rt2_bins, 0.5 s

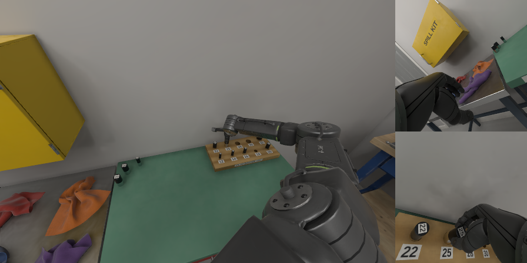R 478 -570 896, -2 -1 -100, 60 -80 0, 18, tips 13 23 104, 20 53 106, 5 54 105, -8 36 47, -18 35 43. L 265 259 900, 50 0 -87, -87 0 -50, 39, tips 13 -14 105, 18 -66 105, 3 -65 105, -11 -65 102, -23 -67 92. Base. Head -40 40. Camera 117 -56 1463, 59 -49 -64, -64 -77 0

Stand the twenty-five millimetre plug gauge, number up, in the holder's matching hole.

0 128 127 126 128 128 128 245 128 128 128 128 128 128 128 128 128 128 128 128 128 128 128 128 128 128 128 128 128 131 128 128 128 128 128 128 128 128 128 128 128 128 128 128 128 128 128 128 128 128
